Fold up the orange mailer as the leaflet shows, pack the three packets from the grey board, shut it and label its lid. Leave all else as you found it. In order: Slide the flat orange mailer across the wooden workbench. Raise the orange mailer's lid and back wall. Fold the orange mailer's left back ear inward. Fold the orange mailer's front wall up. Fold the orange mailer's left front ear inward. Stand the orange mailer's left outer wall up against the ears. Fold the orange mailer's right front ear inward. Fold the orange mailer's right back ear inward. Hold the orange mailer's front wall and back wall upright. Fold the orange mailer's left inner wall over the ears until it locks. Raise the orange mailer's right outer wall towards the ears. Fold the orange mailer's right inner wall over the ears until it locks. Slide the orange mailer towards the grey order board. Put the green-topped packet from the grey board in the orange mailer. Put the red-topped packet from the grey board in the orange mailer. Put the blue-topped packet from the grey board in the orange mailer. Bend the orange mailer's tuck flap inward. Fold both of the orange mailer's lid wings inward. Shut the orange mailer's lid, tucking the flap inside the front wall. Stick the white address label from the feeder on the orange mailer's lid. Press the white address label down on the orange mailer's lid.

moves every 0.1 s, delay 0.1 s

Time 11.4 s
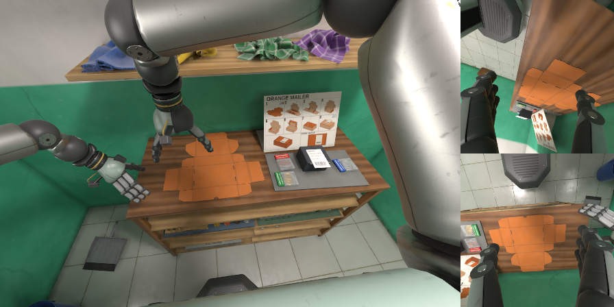C548 R466586338500600500401500489126t500425645i523574647m500574647r477574647e537499313 L415637343550586506463515592126t500576645i523426647m500426647r477426647e362544269 E493548

hold
hold
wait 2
L502498498
L503498498
hold
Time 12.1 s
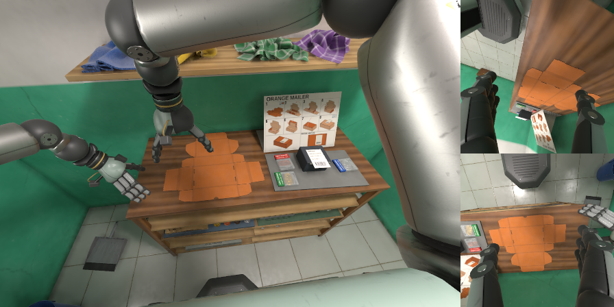C548 R466586338500600500401500489126t500425645i523574647m500574647r477574647e537499313 L415637343550587506463515592126t500576645i523426647m500426647r477426647e362544269 E493548

hold
R512514502
R522530505
R529539507 L502499499
R531541507
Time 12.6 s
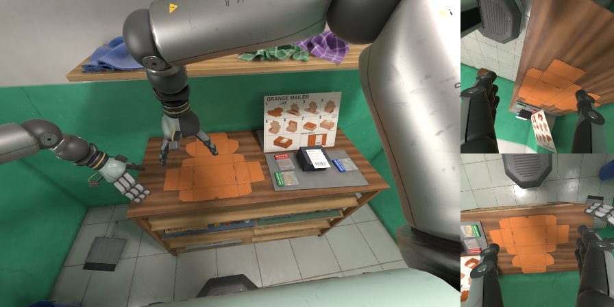C548 R471593340500600500401500489126t500425645i523574647m500574647r477574647e541503317 L415637343550587506463515592126t500576645i523426647m500426647r477426647e362544270 E493548

R531542507e520520515
R530542506e518520513
R530542506e518522512
R530542507e517523511
R530541508
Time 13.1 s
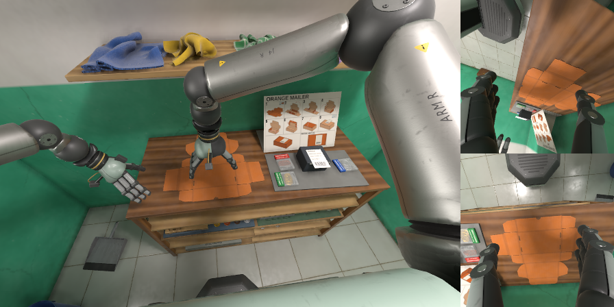C548 R487616344500600500401500489126t500425645i523574647m500574647r477574647e553514325 L415637343550587506463515592126t500576645i523426647m500426647r477426647e362544269 E493548

R530541507
R527536506
R521528505
R512515502
hold
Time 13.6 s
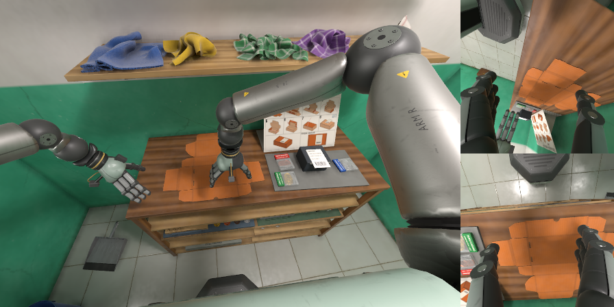C548 R501637348500600500401500489126t500425645i523574647m500574647r477574647e562525329 L415637343550587506463515592126t500576645i523426647m500426647r477426647e361544269 E493548

hold
hold
hold
hold
R502499499
R503498499
